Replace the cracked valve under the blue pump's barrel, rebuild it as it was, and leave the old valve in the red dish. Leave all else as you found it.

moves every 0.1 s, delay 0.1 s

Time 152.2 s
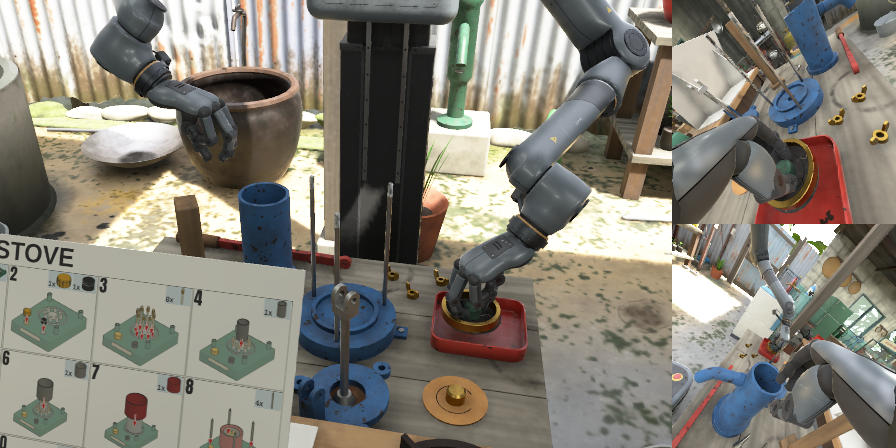C530 R451606489523597491590476464023t517527624i525567624m506566624r487540566e397533579 L558657450497600501595503532019t517471624i525437625m506434625r486457556e625576525

L500517501
L500513500500500500500
L500507500
hold
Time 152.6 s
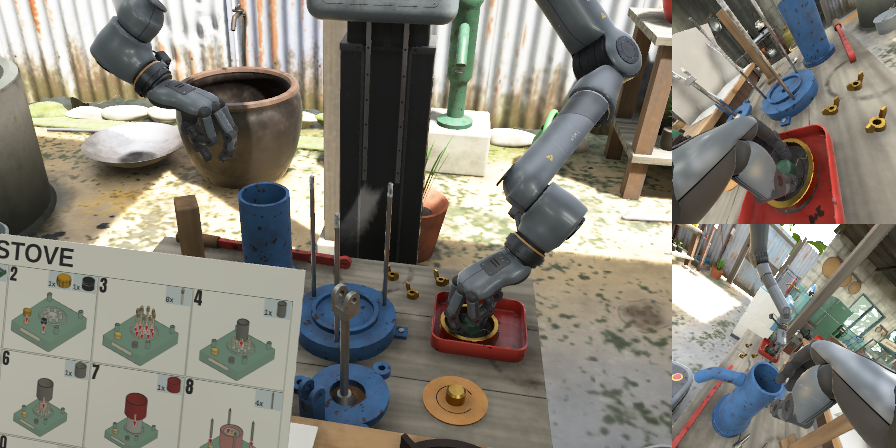C530 R451607489523597491590476464023t517527624i525567624m506566624r487540566e397533579 L558665450497600501595503532019t517471624i525437625m506434625r486457556e622578524

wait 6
Lt503482495i499511497m500508497
Lt501493498i500504499m500503499
Lt500501500i500499500m500499500
Lt500501500i500499500m500499500
Lt500501500i500498500m500498500
L501497500t500502500i500498500m500498500
L501487501t500504500i501495500m500495500r500501501
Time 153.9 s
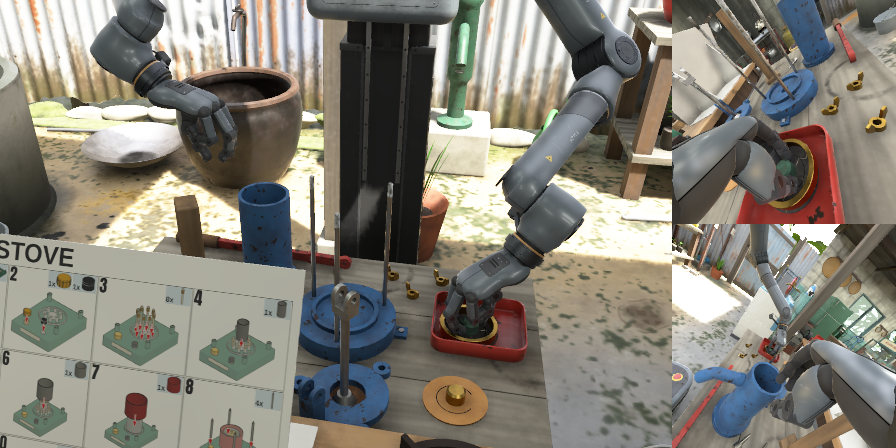C530 R451606489523597491590476464023t517527624i525567624m506566624r487540566e397533579 L558665450497600501595503532024t517473624i525434625m506432625r486457556e622578524

L502477502500500501500m500496500r500501505
L509473504498499505500m500498500r500503506
L517476506496497508500m500502500r500502507
L520491507496497509500r500501505
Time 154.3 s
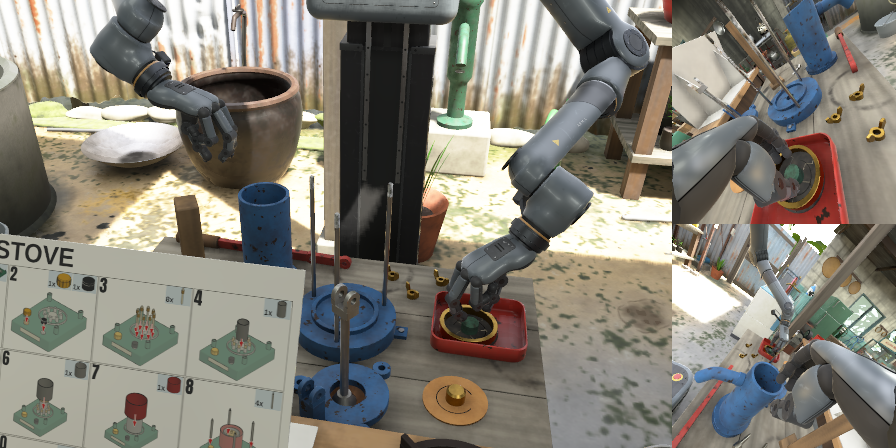C530 R451607489523597491590476464023t517527624i525567624m506566624r487540566e397533579 L560656451494600499594506532032t516477624i526430625m506428625r487459560e627575527

L518506507497498508500r500500504
L513513505497498507500
L508512503498498505500
L505507502
